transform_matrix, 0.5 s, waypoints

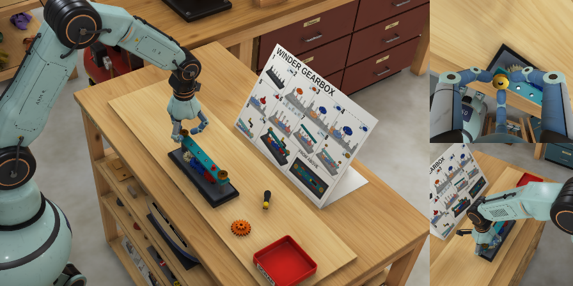R 463 -74 97, -1 1 -100, -7 -100 -1, 34, tips 0 -25 132, 22 12 132, -22 12 133. Base. Camera -288 -1022 1222, 49 53 -69, 75 -66 2
matrix: 0.998 -0.066 -0.007 0.463 -0.066 -0.998 0.008 -0.074 -0.008 -0.008 -1.000 0.097; gripper: 0.034; thumb: 0.000 -0.025 0.132; index: 0.022 0.012 0.132; middle: -0.022 0.012 0.133
base: 0.000 0.000 0.000

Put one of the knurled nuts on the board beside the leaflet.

matrix: 0.398 -0.917 -0.004 0.463 -0.917 -0.398 0.005 -0.074 -0.007 0.002 -1.000 0.098; gripper: 0.024; thumb: 0.000 -0.020 0.132; index: 0.018 0.010 0.132; middle: -0.017 0.009 0.132
